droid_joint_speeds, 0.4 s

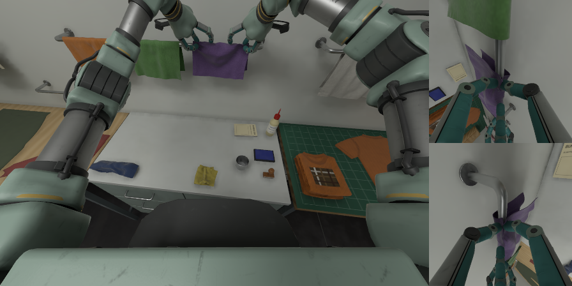R joints 106 24 -85 69 -127 79 57, 745 -118 896, 69 18 -70, -66 56 -50, 33, tips 0 -5 146, 12 8 145, -47 27 147. L joints 90 9 -42 54 83 -97 -100, 766 65 895, 63 -35 -70, 77 41 49, 33, tips 0 7 145, 11 -7 145, -47 -27 147. Torso joints 466. Base. Head 0 52. Camera 102 -1 1094, 62 0 -79, 0 -100 0

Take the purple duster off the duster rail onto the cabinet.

[0.02, 0.02, 0.00, 0.05, 0.00, 0.02, 0.02, 0.88, 0.000, 0.000, 0.000, 0.000, 0.000, 0.000, 0.000, 0.000, 0.000, 0.00, 0.02, 0.00, 0.07, 0.03, -0.05, 0.06, 0.88, 0.000, 0.000, 0.000, 0.000, 0.003, 0.000, 0.000, 0.000, 0.000, 0.000, 0.000, 0.000, 0.000, 0.00, 0.00]
